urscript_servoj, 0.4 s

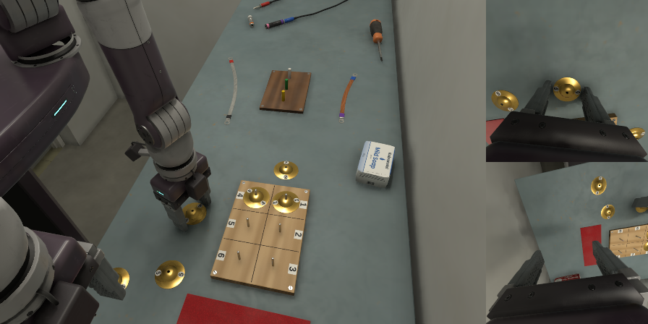R joints 11 10 25 105 0 39 -11, 401 -255 209, 0 0 -100, -1 100 0, 94. L joints -27 39 32 99 0 10 5, 368 34 12, 0 0 -100, 36 93 0, 60. Torso joints 750. Camera 604 -309 555, -23 65 -73, 97 24 -9
servoj([0.1905, 0.1673, 0.4442, 1.8410, -0.0016, 0.6839, -0.1976]) # right
rq_move(0) # right
servoj([-0.4655, 0.6796, 0.5573, 1.7265, 0.0012, 0.1779, 0.0930]) # left
rq_move(93) # left
set_torso([0.750])

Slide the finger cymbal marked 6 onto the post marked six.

servoj([0.1901, 0.1681, 0.4436, 1.8398, -0.0018, 0.6853, -0.1970]) # right
servoj([-0.4636, 0.6818, 0.5604, 1.7267, -0.0017, 0.1724, 0.0943]) # left
rq_move(120) # left
